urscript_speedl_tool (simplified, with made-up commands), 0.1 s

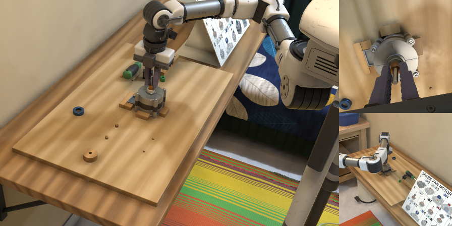R 18 778 1174, 0 100 1, 92 0 -38, 14. Base. Camera 898, 6 60 80, 100 -9 0

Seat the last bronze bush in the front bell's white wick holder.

speedl(in_tool([0.000, 0.000, -0.010, 0.00, 0.00, 0.00]), a=5)
rq_move(255)
set_base([0.000, 0.000, 0.00])
